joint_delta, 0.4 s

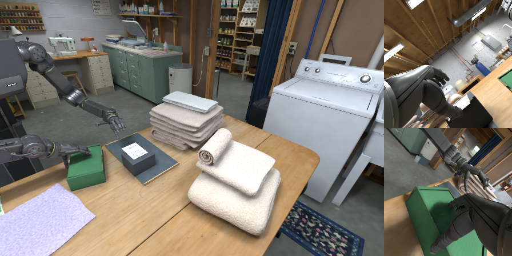R joints 51 33 -87 99 62 -30 -11, 426 25 70, 5 18 -98, 25 95 18, 81, tips 12 -10 103, 18 88 104, 4 88 105, -10 90 102, -24 88 86. L joints -3 27 -9 93 133 -25 -106, 532 194 138, 69 -46 -56, -47 30 -83, 64, tips 13 -1 104, 18 -78 105, 3 -77 105, -11 -78 102, -23 -78 90. Torso joints 779. Base. Camera 1141 -418 654, -29 81 -51, 93 36 3

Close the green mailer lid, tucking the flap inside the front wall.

R501489495481509501490500t500500500i500501500m499499501r500499500l500500500 L473419574513496525433501t500500500i500500500m500500500r500499500l500498500 B500500500
